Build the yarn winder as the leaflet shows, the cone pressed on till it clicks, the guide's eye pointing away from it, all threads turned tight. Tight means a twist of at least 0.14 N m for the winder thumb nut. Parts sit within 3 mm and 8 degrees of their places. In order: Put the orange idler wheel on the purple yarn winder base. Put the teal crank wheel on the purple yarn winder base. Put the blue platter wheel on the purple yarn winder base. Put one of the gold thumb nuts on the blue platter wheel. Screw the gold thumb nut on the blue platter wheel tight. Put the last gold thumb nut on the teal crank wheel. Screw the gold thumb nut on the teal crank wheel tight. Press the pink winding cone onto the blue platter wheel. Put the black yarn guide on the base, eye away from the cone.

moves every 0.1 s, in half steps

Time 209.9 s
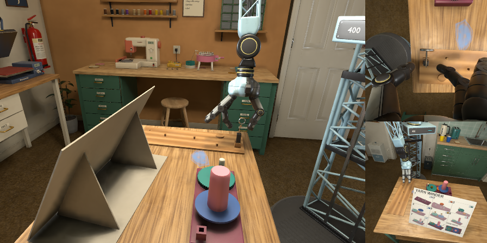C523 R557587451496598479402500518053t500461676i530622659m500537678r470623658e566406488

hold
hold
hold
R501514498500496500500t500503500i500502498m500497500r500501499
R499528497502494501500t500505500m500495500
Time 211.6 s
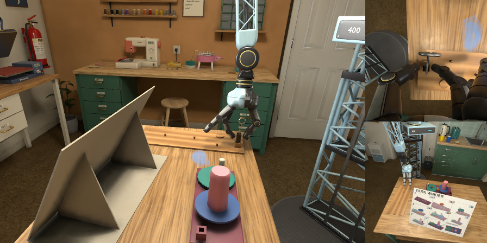C523 R557597451497598480401500515025t500474676i530624657m500522678r470620661e560416487

Rt500505500m500494500
Rt500505500m500495500
Rt500505500m500494500
Rt500505500m500494500
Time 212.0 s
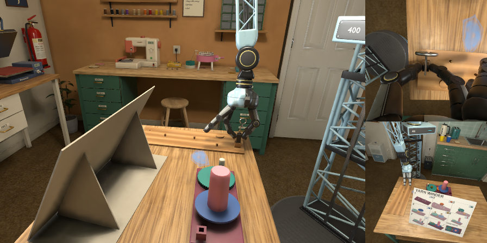C523 R557597451497598480401500515014t500479676i530624657m500516679r470620661e560416487

Rt500505500
Rt500504498m500494497r500504496
Rt500510496i500494505m500483492r500501499
Rt500516492i500493506m500473486r500497502
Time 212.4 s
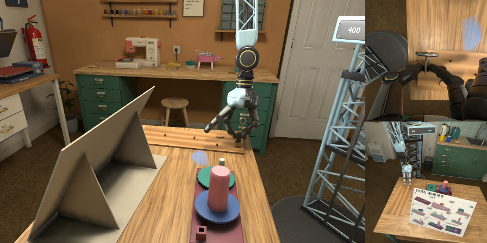C523 R557597451497598480401500515011t500481676i530622659m500515678r470619662e560416487

Rt500518492i500492506m500472486r500494504
Ri500492506m500471486r500494504
R500498500i500492506r500497502
R500486500i500492505r500499500
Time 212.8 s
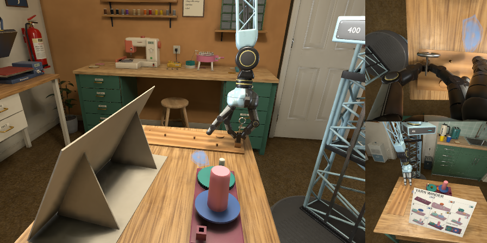C523 R556596451497598480401500515010t500482675i530612667m500514678r470606671e560416487

R501472498i500492505
R497464495i500492505
R494466487501500503500i500492505
R477466469506498506500i500492504
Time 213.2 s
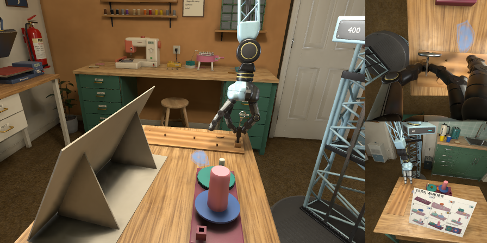C523 R555589449495598481401498515010t500482675i530602673m500514678r470602674e563410485

R460466451509498509500i500493504
R441464432509498509500
R432466425508500507500i500496502r500506496
R429468422508500507500
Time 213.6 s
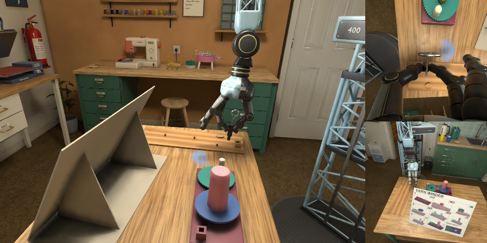C523 R543582435489599486401491514010t500482675i530596676m500514678r470603674e562402463

R432472420509498509500
R435474423509498509500
R436474426509498509500
R441474430509498509500
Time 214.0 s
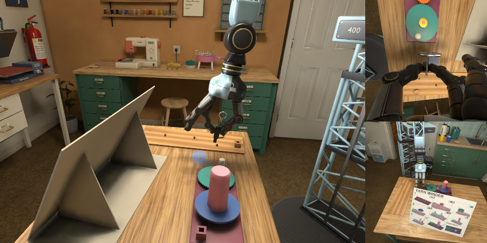C523 R529577420483598492402484512009t500482675i530594677m500514678r470603673e564397438

R450476429509498509500
R453476427509500509500
R455472420506500506500
R454470409503498505500
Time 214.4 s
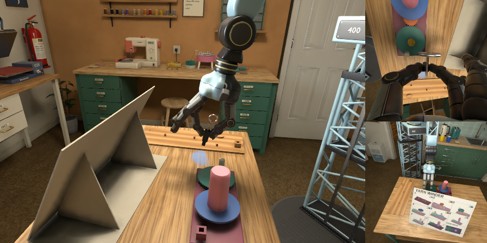C523 R519571403479598497403479511009t500482675i530594677m500514678r470603673e569395414

R459470402498498499500
R466470398495498496500
R473468396492498493500
R482470395490498492500e517500461
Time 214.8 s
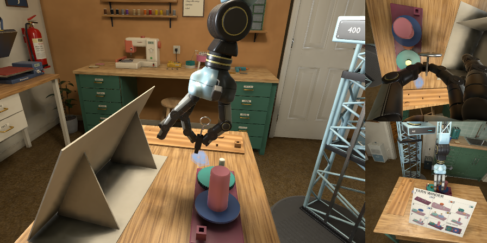C523 R512565382482598493402483510009t500482675i530595677m500514678r470603673e575394402

R487474394490500492500e514504465
R490480391490500492500e507510473
R493500394488498492500e491526482
R497524400487498489500
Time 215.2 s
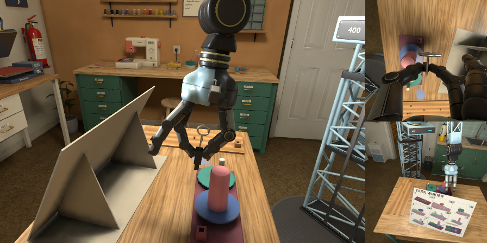C523 R511563360488598485401490511009t500482675i530595677m500514678r470603673e576397395

R508556414487498489500
R513576429486498491500
R516584451488500492500
R515580467489500494500
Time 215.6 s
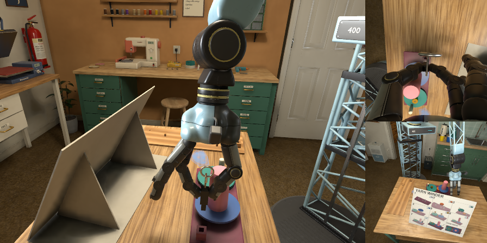C523 R513578346496597478401498510009t500482675i530595677m500514678r470603673e568411393

R512564483492500497500
R506542494
R504520501498500499500
R503508503498500499500
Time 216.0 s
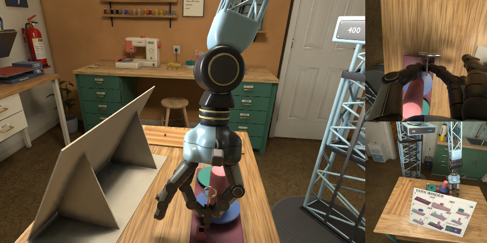C523 R515586344497597476401499510009t500482675i530595677m500514678r470603673e564419394

hold
hold
hold
hold
R497500501
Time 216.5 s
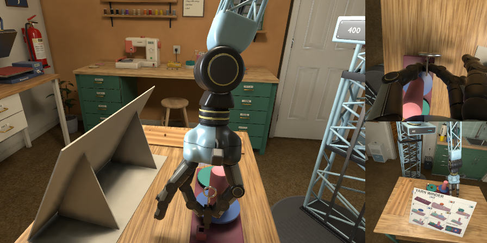C523 R515586344497597475401499510009t500482675i530595677m500514678r470603673e563419395

R495502503
R493504502
R491504501499502502500
R491504503
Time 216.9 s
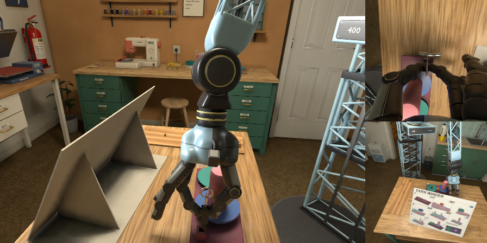C523 R513586344496597475401499511009t500482675i530595677m500514678r470603673e562420396

R491504503
R493506502
R497508501
R500510500
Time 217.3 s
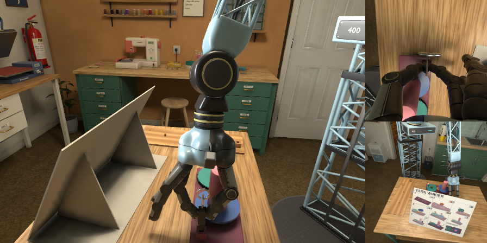C523 R512588345496597475401498511009t500482675i530595677m500514678r470603673e562421396

R500512500
R502512501
R502512501
R500510500
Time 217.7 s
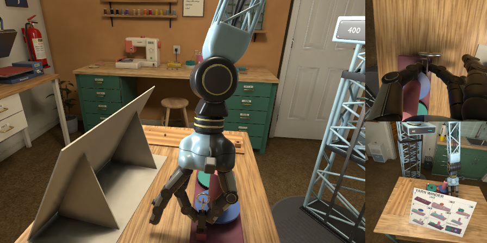C523 R512590345496597475401498511009t500482675i530595677m500514678r470603673e561423396

R500510500
R500510500
R500510500
R499510502
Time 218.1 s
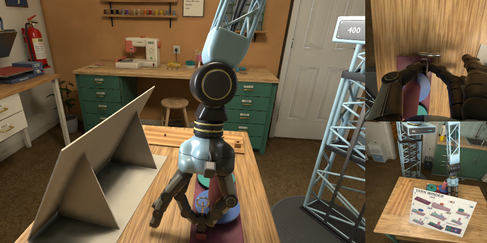C523 R512593344496597475401498511009t500482675i530595677m500514678r470603673e560425396

R499512502
R500512500
R500500500
hold
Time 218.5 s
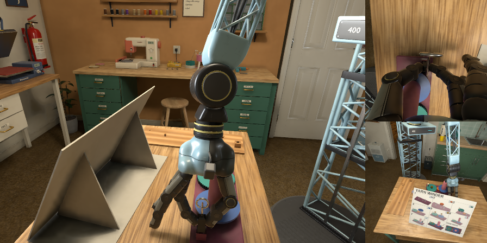C523 R512593345496597475401498511009t500482675i530595677m500515678r470603673e560426396

R500500500
hold
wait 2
Rt500511496m500480491r500503498
Rt500503499m500495498r500501500
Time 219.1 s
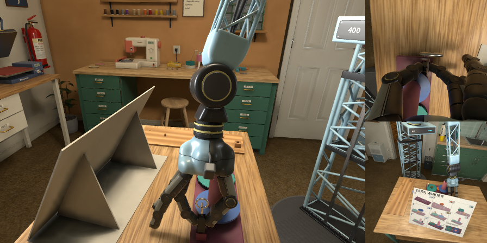C523 R512593345496597475401498511010t500482675i530595677m500515678r470603673e560426396

Rt500499500m500501500
hold
Rt500499500r500500501
Rt500499500m500500499r500498501
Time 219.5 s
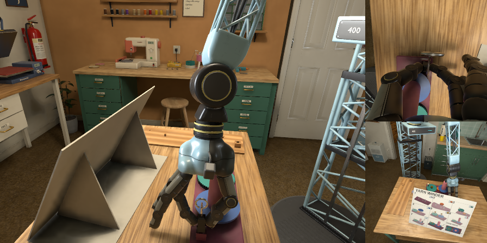C523 R512593345496597475401498511014t500480675i530595677m500517678r470603673e560426396

Rt500496500i500504498m500504500r500503498
Rt500491500i500515492m500510500r500511493
Rt500488500i500519489m500512500r500515490
Rt500492501i500518489m500508500r500512491
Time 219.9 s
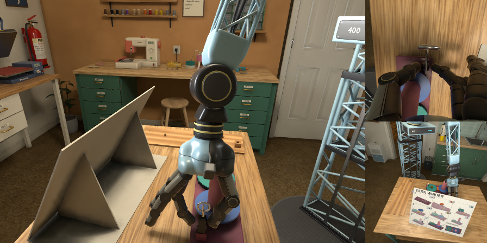C523 R512593345496597475401498511029t500473675i530607670m500525678r470612667e560426396

Ri500515489r500508494
Rt500499500i500511491r500505496
Ri500507494
Rr500505496
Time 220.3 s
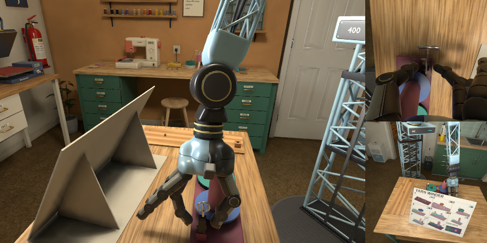C523 R512593345496597475401498511036t500469676i530623659m500528678r470619662e560426396

Ri500502498r500505495
R500498500
R500492500r500505496
R501478503r500503497
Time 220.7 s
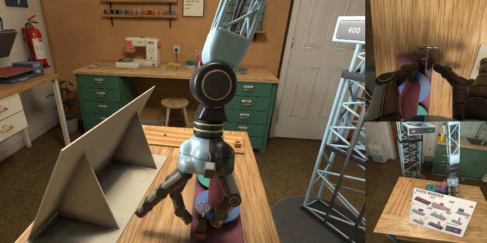C523 R512592344496597475401498511036t500469676i530624657m500529678r470621660e560425396

R504460506
R508438509r500505496
R507418511r500505496
R509402511
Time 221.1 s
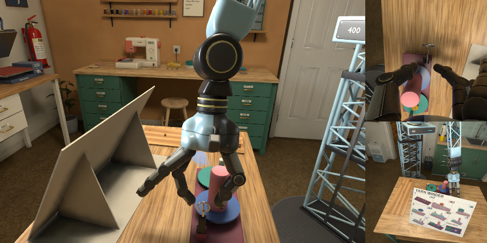C523 R513578346495597475401498511036t500469676i530624657m500529678r470623658e564415398

R511398512
R515398513500500500500
R520406517500506500500
R527420522495518503500
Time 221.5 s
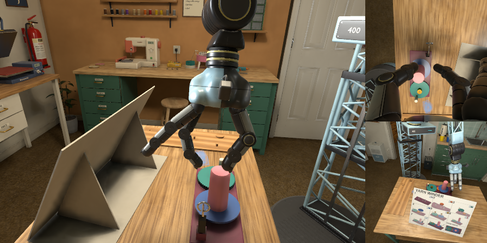C523 R517558350493596474401497515036t500469676i530624657m500529678r470625657e573397402

R534432524488526504500
R539440528485532506500
R539444528487532506500
R537452523489526507500
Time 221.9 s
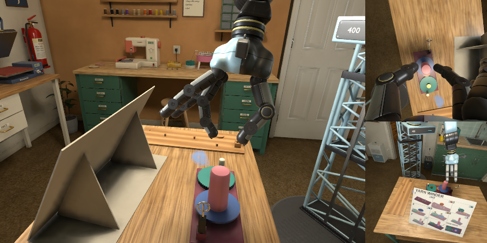C523 R525545355482593468407494536036t500469676i530624657m500529678r470625657e580383414

R530464518490520505500
R516478514493514502500
R508488507496508499500
R504496499
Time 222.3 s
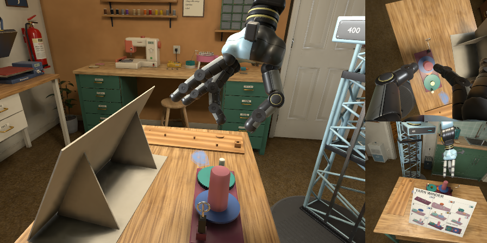C523 R528541357477591466411494545036t500469676i530624657m500529678r470625657e582378422

R503500499500500500500
hold
hold
hold
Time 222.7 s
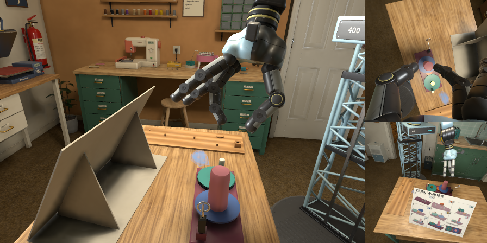C523 R528541357477591466411494545036t500469676i530624657m500529678r470625657e582378423

R502508513498498499500
R503516530496498501500
R501524547496498501500
R504528552494498500500
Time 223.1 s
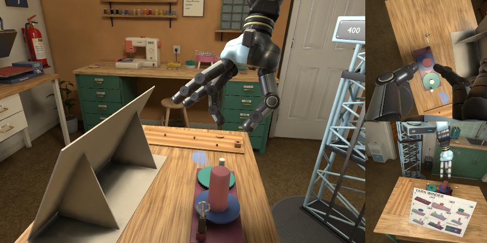C523 R528544364477590464410495544036t500469676i530624657m500529678r470625657e578381431

R505532554493498502500e456538599
R504534563491498501500e460542607
R505536567491496501500e463546610
R505540573491496501500e467554618
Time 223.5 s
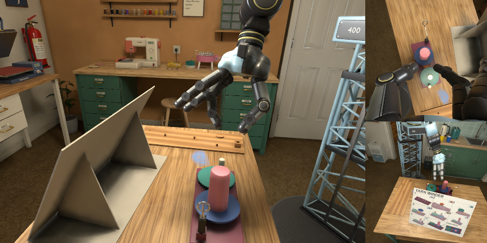C523 R530552377477588459409496542036t500469676i530624657m500529678r470625657e570389452

R507548580489496501500e471562625
R508556585487496500500e475574633
R508564585487494500500e480588641
R508572578489494503500
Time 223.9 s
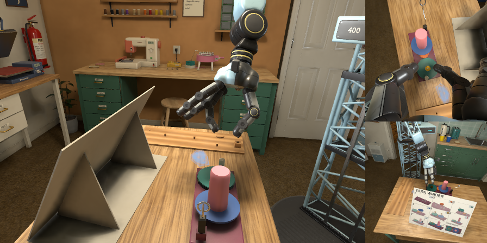C523 R531564394478585452408498539036t500469676i530624657m500529678r470625657e564403478

R506580563489496503500
R504588550487496502500
R503594535487496502500
R503590522489496501500e493620571
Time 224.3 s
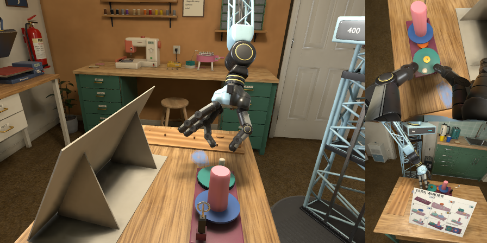C523 R532582403479580444406500535036t500469676i530624657m500529678r470625657e562429502

R501578509e489594532
R502564501e489568513
R502544501e491546501
R499526502499500502500e493524496
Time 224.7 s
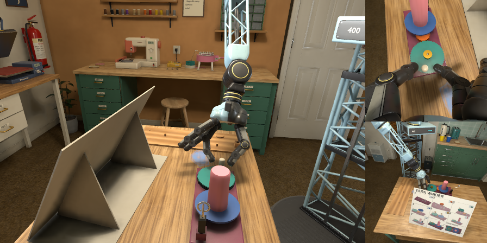C523 R532594404479579442406500535036t500469676i530624657m500529678r470625657e560445507

Re496508494
hold
hold
hold
hold
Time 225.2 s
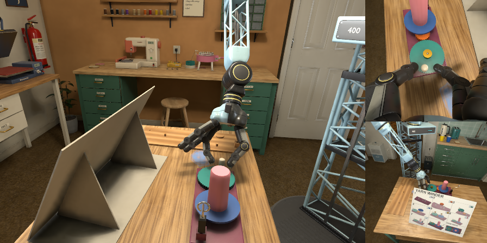C523 R532595404479579442406500534036t500469676i530624657m500529678r470625657e560446507

R495500503
R491500508
R486500510
R486500510
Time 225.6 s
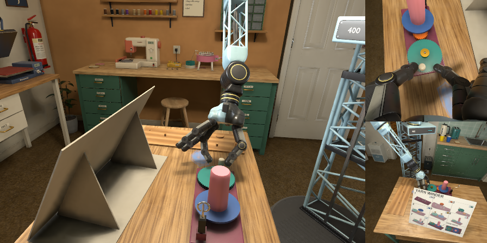C523 R530595405479579442406500535036t500469676i530624657m500529678r470625657e561446508

R487500508
R489500509
R489500509
R489500507
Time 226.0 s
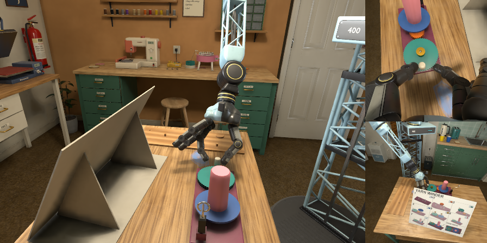C523 R527595407479579442406500534036t500469676i530624657m500529678r470625657e562447510

R492500504
hold
hold
hold
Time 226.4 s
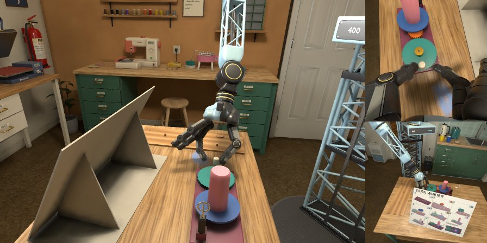C523 R527595407479579442406500534036t500469676i530624657m500529678r470625657e562447510

R507484498t500497500m500504500
R513468498t500493500m500507500
R511446499t500490500m500510500
R506428502t500489500m500511500
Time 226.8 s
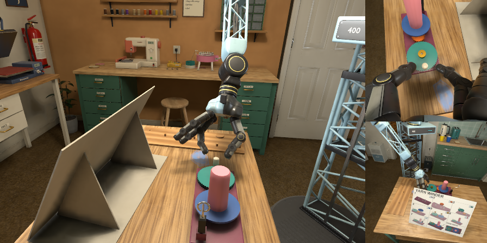C523 R528587407478579442406500535052t500462676i530624657m500537678r470625657e563441510

R508410503t500489500m500511500
R520400504
R535398509
R544402513
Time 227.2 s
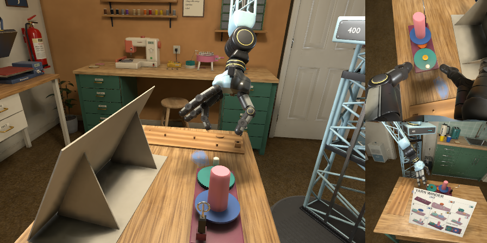C523 R534567409478579443406499535069t500453676i530624657m500545678r470625657e571421511

R548406514
R546408513
R541420509
R533438509
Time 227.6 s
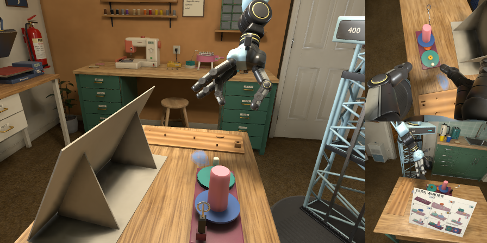C523 R543549411478579443406499535069t500453676i530624657m500545678r470625657e583403514

R522460505
R511476504
hold
hold
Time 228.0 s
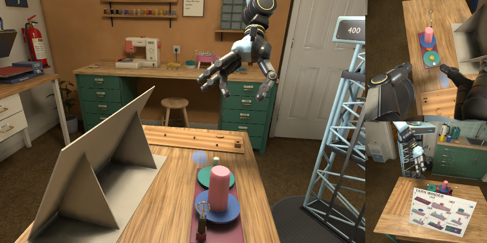C523 R545544412479579442406500535069t500453676i530624657m500545678r470625657e589398515

hold
hold
hold
hold
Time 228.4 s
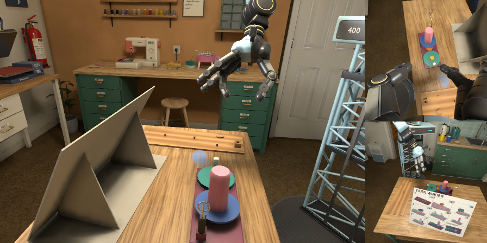C523 R545545412479579442406500534069t500453676i530624657m500545678r470625657e589399516

hold
hold
hold
hold
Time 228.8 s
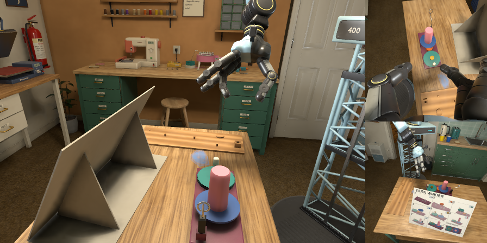C523 R545545412479579442406500534069t500453676i530624657m500545678r470625657e589399516

hold
hold
hold
hold
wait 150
done
